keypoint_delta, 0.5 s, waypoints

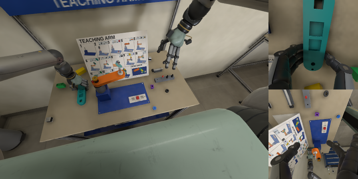R 160 368 439, -40 91 -8, 22 0 -98, 75, tips 0 -47 145, 23 103 129, 0 46 147, -23 100 132. L -417 643 390, 0 100 0, -97 0 -23, 52, tips 0 37 145, 23 -33 147, 0 -33 147, -23 -33 147. Base. Camera 1481, 0 86 50, 100 0 0

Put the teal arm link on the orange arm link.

R500500500499500504501500495t500499500i500500500m500500500r500504496 L500492500516499504483499496t500471491i500516497m500516497r500516497 B500500500
